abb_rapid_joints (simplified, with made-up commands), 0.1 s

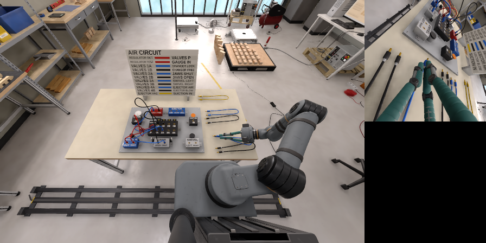R joints 83 -45 74 106 46 68 -108, 391 -111 57, 20 82 -53, 13 51 85, 10. Torso joints 853. Base. Head 0 57. Camera 10 169 841, 54 0 -84, 0 -100 0
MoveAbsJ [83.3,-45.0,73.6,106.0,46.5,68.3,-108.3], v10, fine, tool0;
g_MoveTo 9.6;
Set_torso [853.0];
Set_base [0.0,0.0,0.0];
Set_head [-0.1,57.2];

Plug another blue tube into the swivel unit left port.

MoveAbsJ [83.2,-44.9,73.0,106.3,45.9,69.0,-108.1], v60, fine, tool0;
g_MoveTo 0.0;
Set_base [0.0,-0.1,0.0];
